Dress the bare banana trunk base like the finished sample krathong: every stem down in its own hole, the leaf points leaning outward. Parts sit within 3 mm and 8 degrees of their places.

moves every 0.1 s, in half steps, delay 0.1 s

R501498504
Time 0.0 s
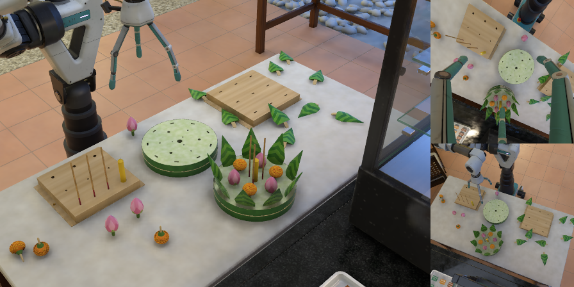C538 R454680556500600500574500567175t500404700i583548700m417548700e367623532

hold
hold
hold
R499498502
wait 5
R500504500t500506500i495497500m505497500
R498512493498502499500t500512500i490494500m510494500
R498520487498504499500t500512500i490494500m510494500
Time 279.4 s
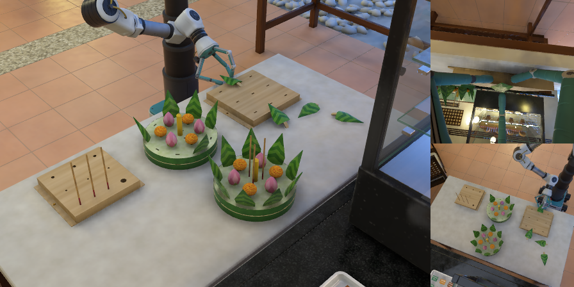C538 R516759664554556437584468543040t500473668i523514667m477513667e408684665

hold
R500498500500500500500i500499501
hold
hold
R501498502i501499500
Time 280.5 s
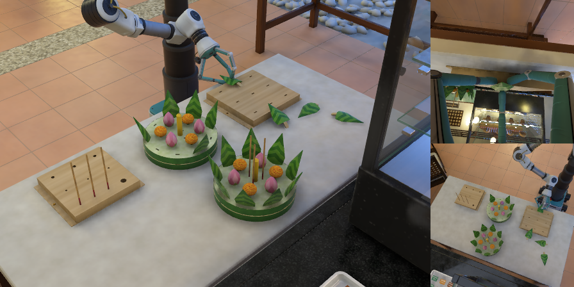C538 R516758664554556437584468543021t500485668i514508668m483510668e408684664

Rt500499498i499500498m504498497
R499496504t500503499i496498498m505497498
R499488504m505497499
R499482502t500503499e496488493
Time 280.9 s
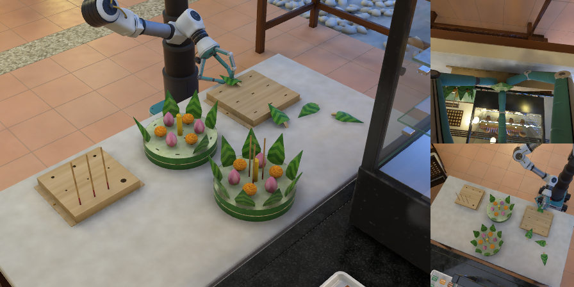C538 R516758664554556437584468543021t500483666i514508666m484509666e408684665

R501478502t500502500i499500500m503498500e497486491
R501478502m502499500
R501480504t500502500i498499500m503498500
R499478502i497498499
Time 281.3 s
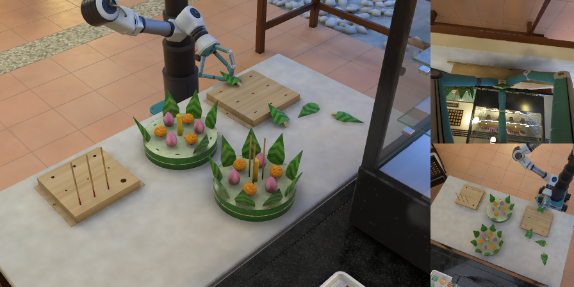C538 R516755664554556437584468543018t500485666i513508666m486508666e408682663

R499478502t500502499i497498499
R501476502t500502499m503498499
R501478502t500502500i498499500
R501476502t500502500
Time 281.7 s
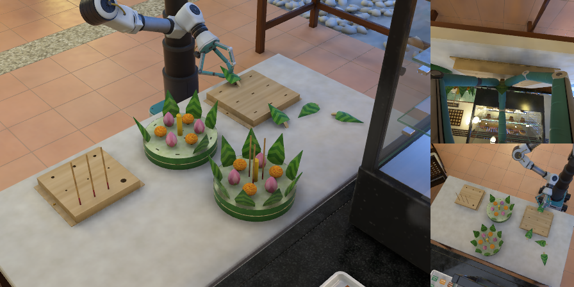C538 R516752664554556437584468543014t500486666i511506666m488507666e407681663

R501476502t500502500i498499500m503499499
R509468499i498499500
R522460488t500502500i498499500m503498499
R544450474e520476481
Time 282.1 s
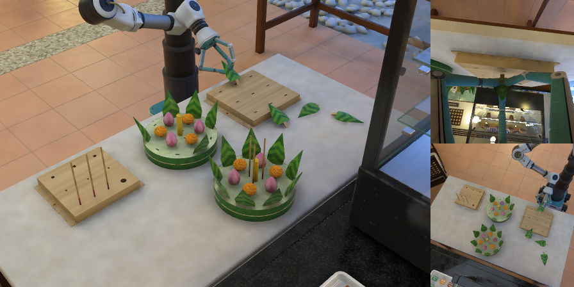C538 R517747664554556437584468543011t500488666i510505666m489507666e407679662

R568446456i497500499m504498498e539472476
R557452465
R514470496
R462490528
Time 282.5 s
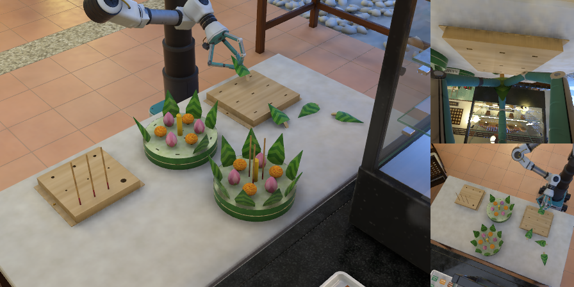C538 R526739657554556437584468543011t500489666i510505666m489507667e413676659

R433500547
R442502541e457498510
R465502527
hold
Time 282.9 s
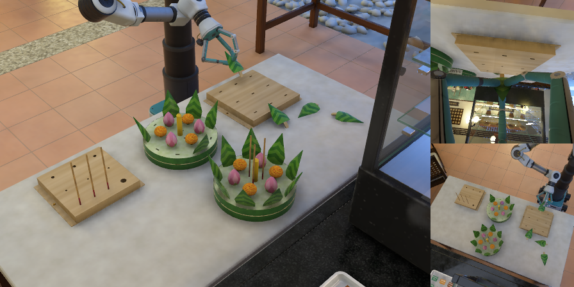C538 R517739663554556437584468543011t500489666i510505666m489507667e406676661

hold
hold
B501500500
B509500500
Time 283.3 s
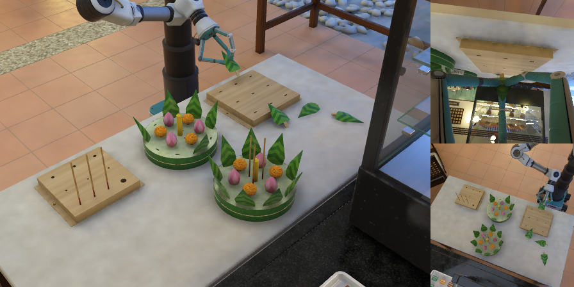C538 R516739664554556437584468543011t500489666i510505666m489507667e406676661

B523500500
R504500499 B539501500
B550501500
B556501500
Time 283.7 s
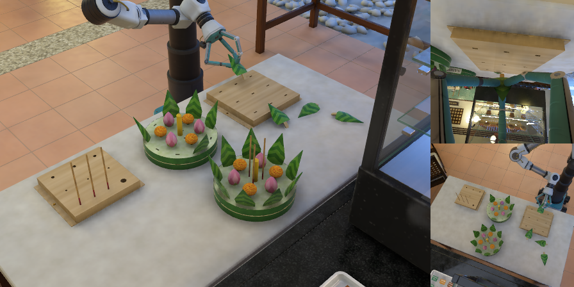C538 R526739653554556437584468543011t500489666i510505666m489507667e416677650

B555501501
Ri497501499 B548501501
B536501500
B520501500
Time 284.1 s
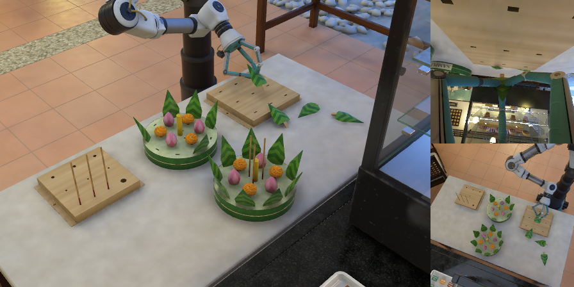C538 R540740638554556437584468543011t500489666i510505666m488507667e429676635

hold
hold
hold
hold
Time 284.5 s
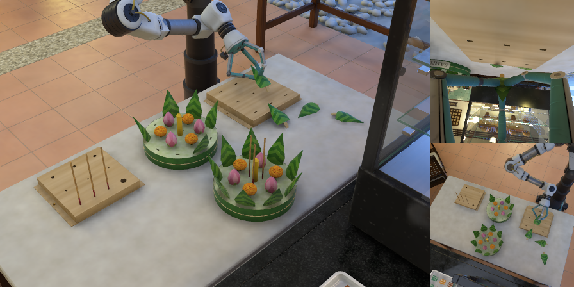C538 R540739638554556437584468544011t500489666i510505666m488507667e431677634

hold
hold
R502496501
R514494481507506498500
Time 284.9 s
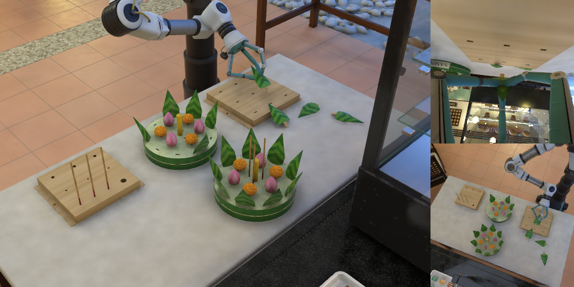C538 R540739638554556437584468543011t500489666i510505666m488507667e431676634

R526488456516514495500i497500499
R537482428530526492500
R536476409539534489500e505460478
R512474412548546485500i496500499e494454479
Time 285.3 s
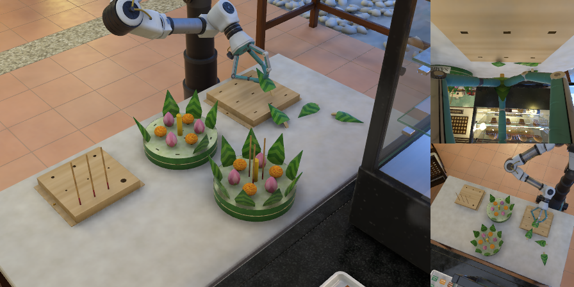C538 R545738627548563439587460527011t500489666i510505666m488507667e432673632

R484472424555556485500t500502499m505497497
R470474432557564486500m506497497
R470476432556570488500t500501500m505498498
R477482426552574489500
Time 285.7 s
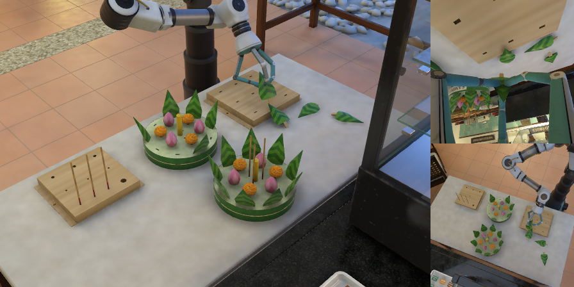C538 R541735614534578448585450480010t500489666i510505667m488507667e430666629

R479486425549578490500m505498497
R476488428546580493500e523478486
R471488431543582496500
R465490435539584502500
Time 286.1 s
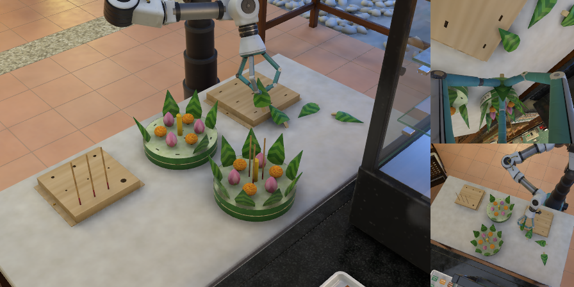C538 R536734601515591461560460431011t500489666i509505667m488507667e434663627

R459492437534586504500
R453492442529588507500
R447492442524588510500
R439492446521586513500e533490493
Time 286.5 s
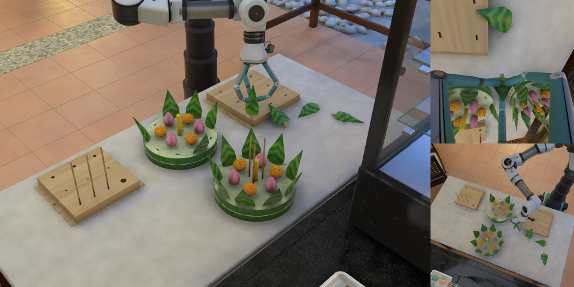C538 R527734591495597476516477404011t500489666i509505667m488507667e440662626

R432494448518584516500i497501499e531488493
R425494452513582519500
R420494453508580521500
R417500458506576523500
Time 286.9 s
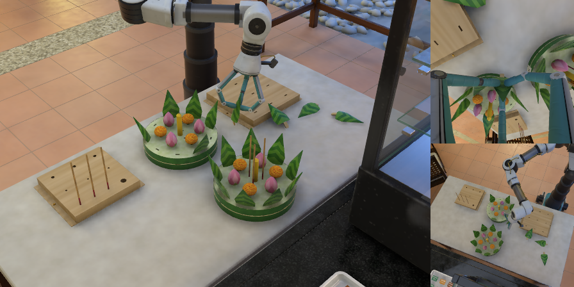C538 R513733582478597493469486406011t500489666i509506667m488507667e445660625

R417510462503570524500
R437528474500550519500
R458540485498530512500
R482534497498512506500
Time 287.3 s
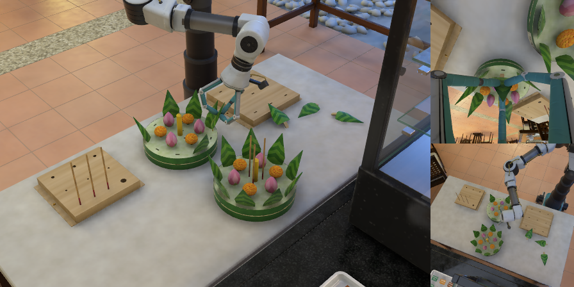C538 R501737577466594504441482421011t500489666i509506667m488507667e448662625

hold
hold
hold
hold
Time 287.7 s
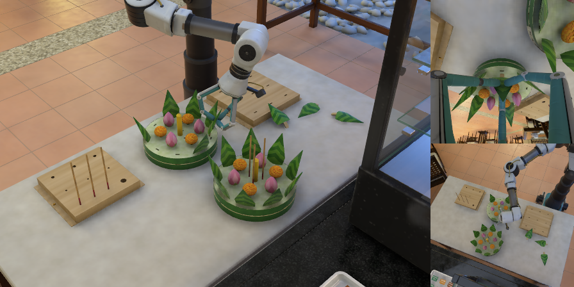C538 R500740577465594505440481422011t500489666i509506667m488507667e449663626

hold
R501498502
R504502501501498496500
R504506501
R501508502501498496500
R501510504
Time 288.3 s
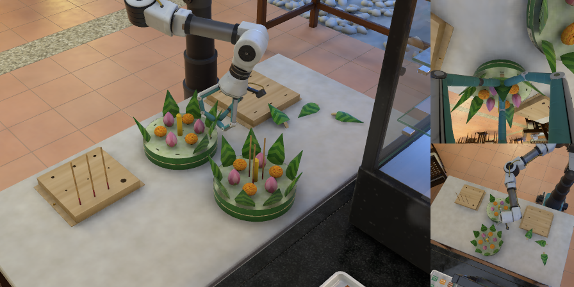C538 R500741577467594505440483422011t500489666i509506667m488507667e449663626

R501510504
R501510502
R499510502
R499510502
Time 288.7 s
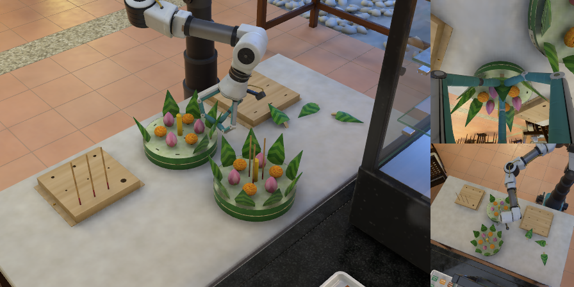C538 R500743577467594505440483422011t500489666i509506667m488507667e449664626

R499512504
R501512504
R501512504
R501510502e506498500
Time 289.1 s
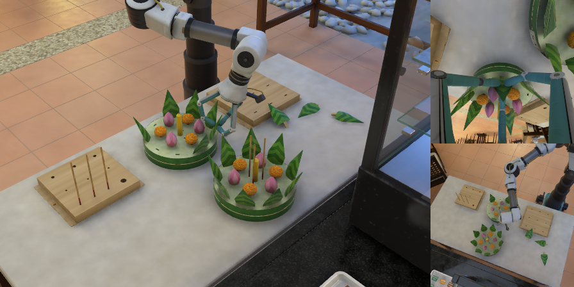C538 R500746577467594505440483422011t500489666i509506667m488507667e449665626

R499510502
R499506502
R499504504
hold
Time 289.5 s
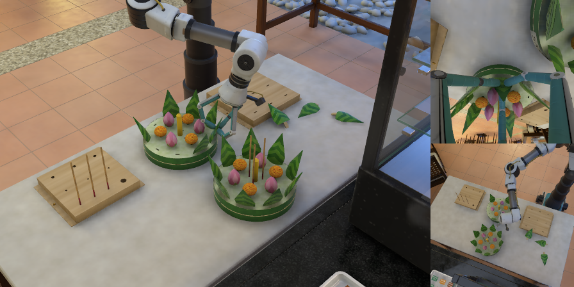C538 R500747577467594505440483422011t500489666i509506667m488507667e450665626

hold
Rt500500499i498500500m503499499
Rt500500501i500500501m500500501
Rt500499500i501501500m499500500
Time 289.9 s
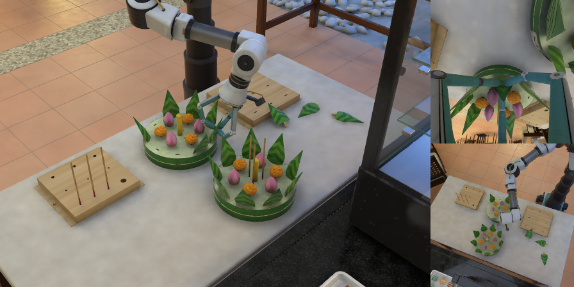C538 R500748577467594505440483422011t500489666i509506667m488507667e450665626

Rt500498500i502501500m498501500
Rt500497500i503502500m498501500
Rt500497500i503502500m498502500
Rt500494500i505503500m496502500
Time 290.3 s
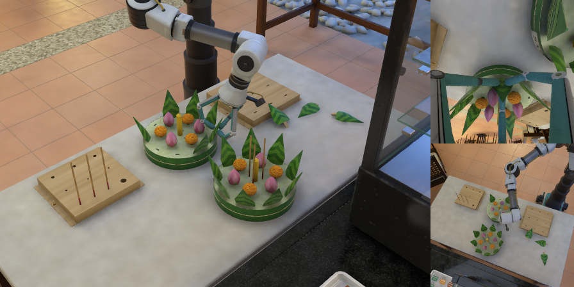C538 R500748577467594505440483422017t500486667i512507667m486508667e450665626

Rt500495500m497501500
Rt500497501i503502501
Rt500499501
hold
Ri501500500
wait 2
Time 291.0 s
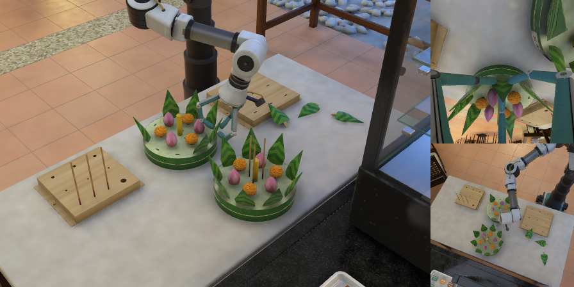C538 R500748577467594505440483422026t500480667i517510668m483509667e450665626

R510472503t500501499i498499499m501500500
R520446502500498500500t500504498i495497497m504498498
R537420503503490497500t500501500i499499500m501500500
R548416506507476496500t500503499i497498499m503498499
R559440514513456491500t500499502i501501502m499501502
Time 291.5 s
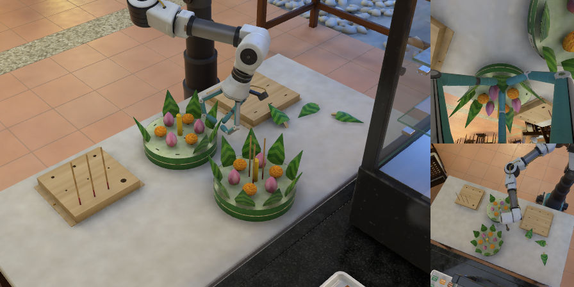C538 R504739577468595505443485420021t500483666i514508666m485509666e452661625

R563476521518436489500t500499501i501501501
R565502528521424486500m499501501
R566512531521418486500e527498500
R568514531519418485500e525496501
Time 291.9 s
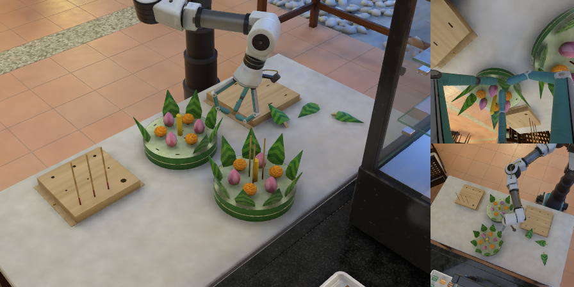C538 R515735580473596504476497403022t500482667i515509667m485509668e457660625

R568514529517418484500
R568516529517418484500
R568518531515418484500
R568518531513418485500
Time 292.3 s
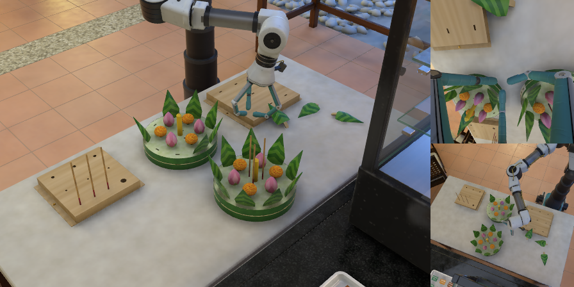C538 R528738584480598503526508404023t500482667i515509667m485509667e461661626

R568520531511416485500
R568522531510416486500
R568526531508418486500
R570528532506420487500e536506507
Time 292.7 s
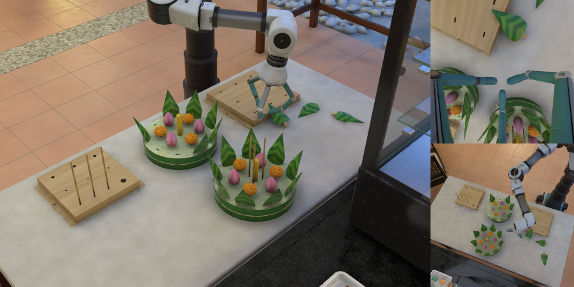C538 R540742590487599502570510429023t500482667i515509667m485509667e467662627

R570532530506420487500
R570536532504420487500
R569542534502422486500
R564552536500428487500
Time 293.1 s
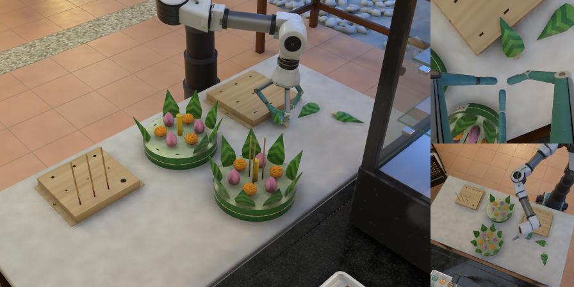C538 R553749594494600501595506471023t500482667i515509667m485509667e473664629

R555558538499436489500
R533560535500454494500
R511554533499474496500
R497536522
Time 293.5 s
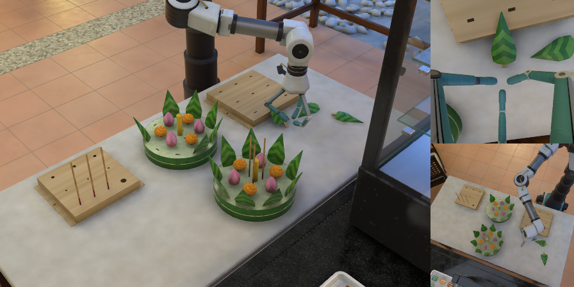C538 R562759600499600500600501506023t500482667i515509667m485509667e477669632

hold
hold
hold
hold
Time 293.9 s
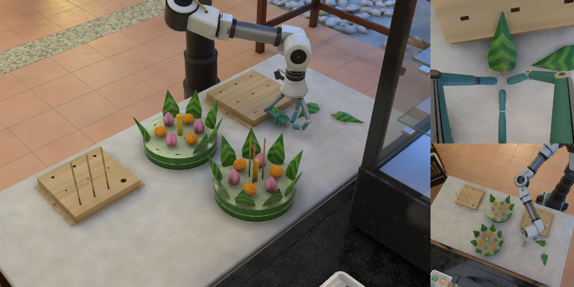C538 R561763602500600500600500508023t500482667i515509667m485509667e476670632

R499500504
R498504506
R497508510
R497510510
R495510509
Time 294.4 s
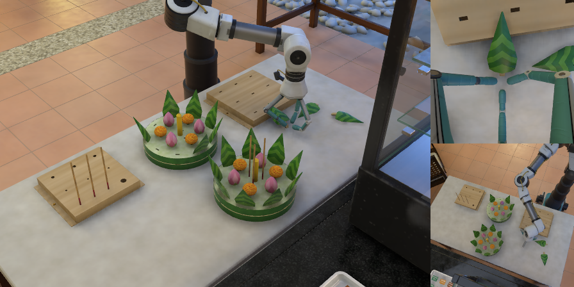C538 R561764603500600500600500508023t500482667i515509667m485509667e476671633

R495508509
R495508509
R496508507
R496508507e502498499
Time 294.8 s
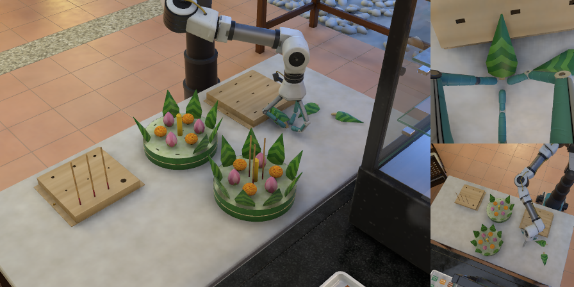C538 R560766604500600500600500508023t500482667i515509667m485509667e475672633

R496506507
R498504506
R499502504
R499502504
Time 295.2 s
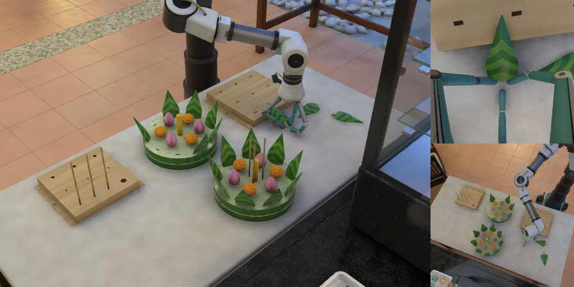C538 R560768605500600500600500508023t500482667i515509667m485509667e475672633

R499502504
R501504504
R499498502
R501496502
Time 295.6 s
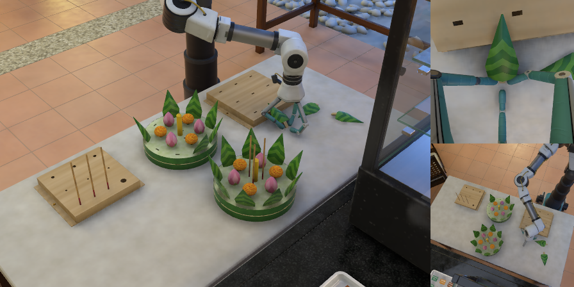C538 R560768605500600500600500508022t500482667i515509667m485509667e475672633

Rt500499501
Rt500499501
hold
Rt500500501
Rt500501501i499499500m501499500
Rt500505500i496497500m504497500
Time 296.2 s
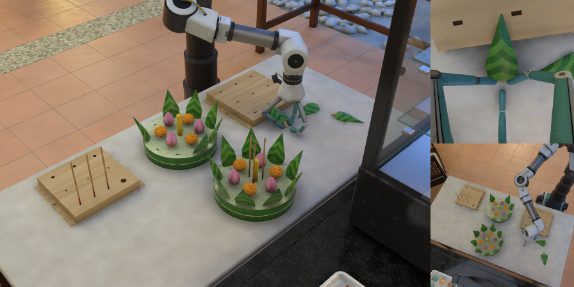C538 R560767605500600500600500508022t500482668i515509667m485509667e475672633

Rt500505500
Rt500505500i496498500m504498500
Rt500505500i496498500m504498500
R501500504t500499500i500500499m504498500
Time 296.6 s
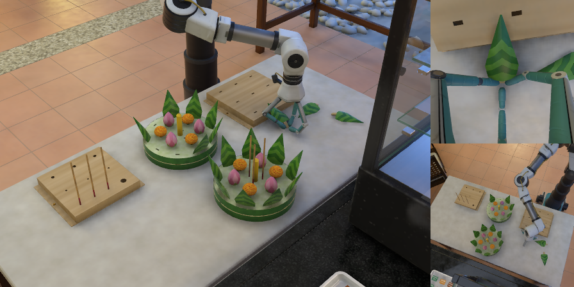C538 R560767605500600500600500508011t500488668i511507668m490506667e475672633

Ri501500499m504498500
Rm504498500
Rm504498500
Rm501499500
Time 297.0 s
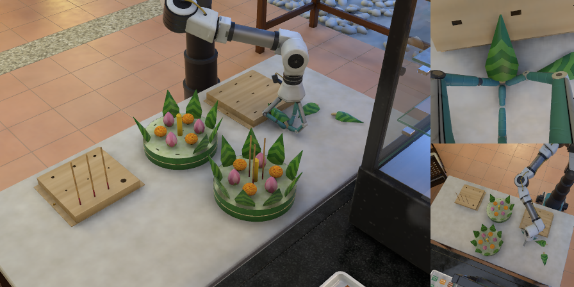C538 R560768605500600500600500508009t500487667i512507667m495503667e475672633

Rt500502499i497498498m502499498
R499500502t500503499i496497498m502499498
hold
Rt500503499
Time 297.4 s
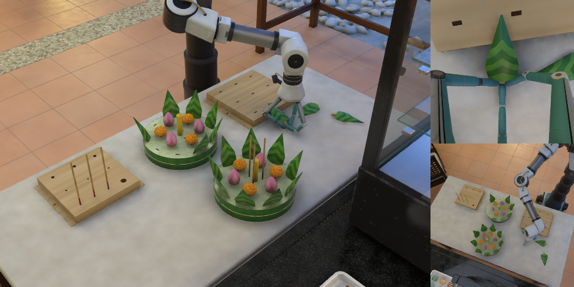C538 R560768605500600500600500508005t500488666i510507667m497502666e475672633

hold
R499500502i497497499m501499500
hold
hold
hold
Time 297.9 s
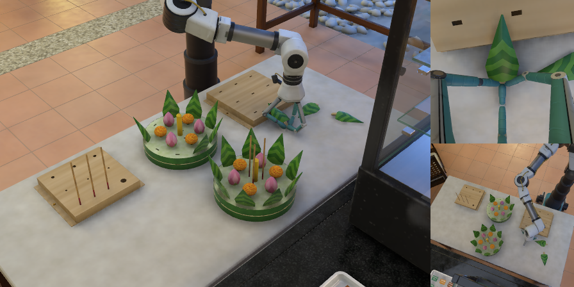C538 R560768605500600500600500508005t500488666i510507667m498501666e475672633

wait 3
R506476494
R512452487
R513416491498498499500t500502500i498497499
R505398512497496497500
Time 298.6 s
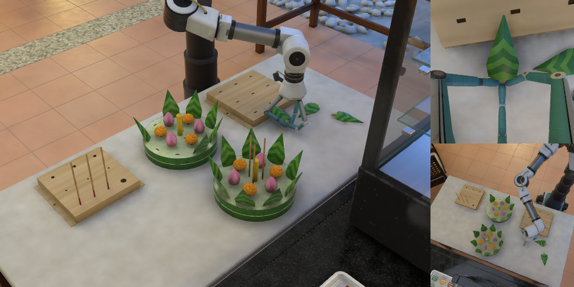C538 R561761603500600500600500508005t500488667i510507667m498501666e475669632

R485410556494494494500
R466438598492494491500t500502499e414492480
R453468628490494491500e408502487
R450482637491492489500e414512495
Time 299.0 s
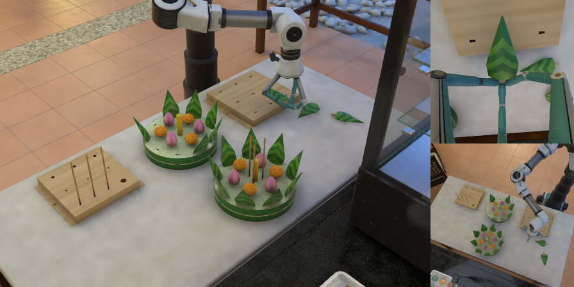C538 R557749615505600495599495512005t500488667i510507667m498501666e463667628

R451490640491492489500t500503498i497497498m501500499e426518503
R450494642493492489500
R452492642490492491500
R452494642490492491500t500502499i498496498
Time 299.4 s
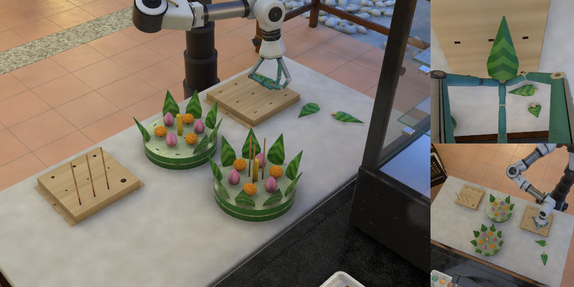C538 R549748639512599489598490517004t500489667i510507667m498501665e451670629

R455494641490492491500t500501500i499497499m499501501
R457502635492494491500
R461526614494494494500t500502499i498497498
R468552584495496496500e484542524
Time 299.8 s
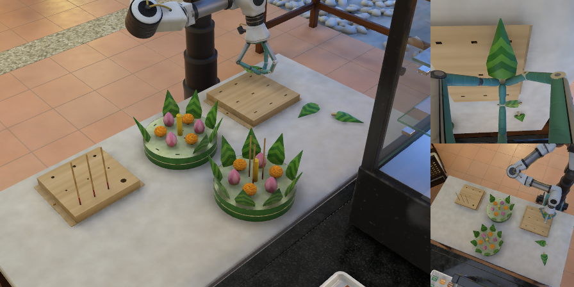C538 R541748662519597484596485522005t500488667i511506667m498502666e447678632

R479566548e485532521
R491560522e487522515
R498538508e489512507
R501518504
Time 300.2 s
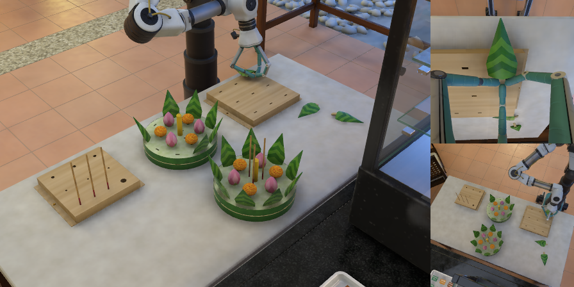C538 R539759667519597483596485523005t500488667i511506667m498502666e446683636

hold
hold
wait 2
R500498500
hold
